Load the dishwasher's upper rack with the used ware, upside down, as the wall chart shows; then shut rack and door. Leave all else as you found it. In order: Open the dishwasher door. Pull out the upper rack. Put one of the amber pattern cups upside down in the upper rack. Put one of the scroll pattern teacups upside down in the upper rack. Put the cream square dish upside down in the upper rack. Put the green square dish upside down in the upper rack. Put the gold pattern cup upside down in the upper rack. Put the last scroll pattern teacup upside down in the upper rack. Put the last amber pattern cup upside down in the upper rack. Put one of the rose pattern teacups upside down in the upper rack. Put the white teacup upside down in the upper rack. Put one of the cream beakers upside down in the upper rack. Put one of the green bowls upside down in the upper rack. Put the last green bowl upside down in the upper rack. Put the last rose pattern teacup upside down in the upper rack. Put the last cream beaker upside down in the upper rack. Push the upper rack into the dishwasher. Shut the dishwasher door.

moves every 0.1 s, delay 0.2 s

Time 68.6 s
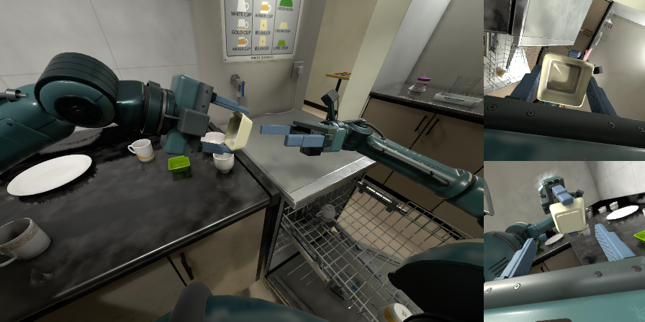C537 R509536325406482471467524591091e615563289 L500536323579543545530411534067e390542279 E486537

hold
hold
hold
hold
R501500500
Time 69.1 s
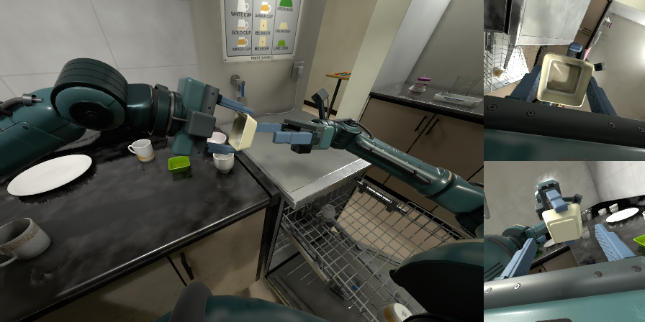C537 R508536325406482472468524592091e613564290 L500536324579543545530411533067e391542280 E486537

R501501500
hold
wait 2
R492498496500501500500
R483496493
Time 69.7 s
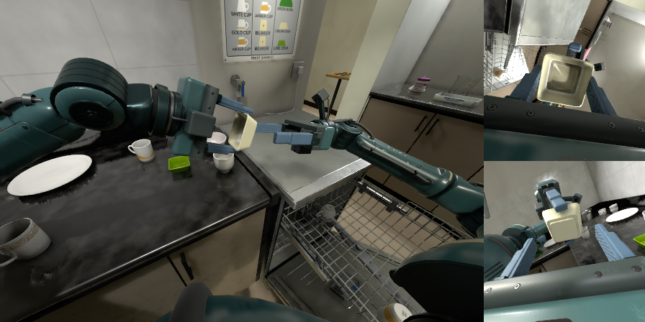C537 R509536325406482472468524592091e614564290 L500536324579543545530411533067e390542280 E486537

R478495492500501499500
R478495493500501499500
R481496495
R486497496
